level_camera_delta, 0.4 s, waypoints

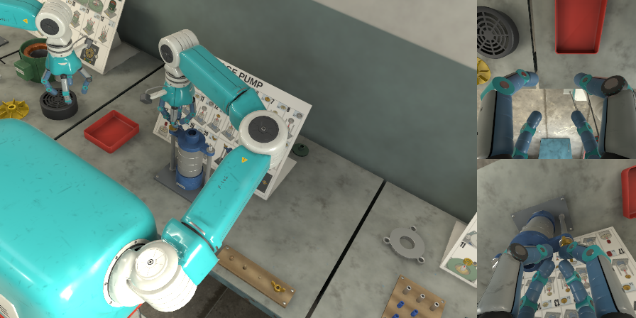R -58 780 829, 0 100 0, 12 0 99, 15, tips 0 -15 122, 13 0 121, 0 13 122, -12 0 122. L -354 805 930, 1 100 0, 98 -1 20, 59, tips 0 36 123, 37 0 124, 0 -37 123, -36 0 123. Base. Camera 1004, 9 74 67, 99 -13 0

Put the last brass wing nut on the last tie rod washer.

R568499410501534500514t500494501i509500502m500509501r491500502 L501500500500500500499t500501500i501500500m500500500r500500500 B500500500
